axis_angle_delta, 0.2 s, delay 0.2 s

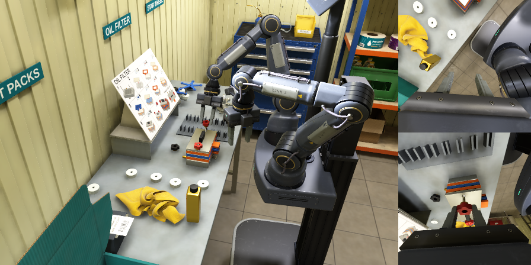R 408 -68 138, 7 46 -89, -99 16 0, 34. L 251 269 280, 1 0 -100, -87 -49 -1, 52. Base. Camera 244 1238 918, 12 -83 -54, -99 -16 2

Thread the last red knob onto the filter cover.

right position: -0.1 -0.1 -0.4; gripper: 0.0
left position: 0.0 0.0 0.0
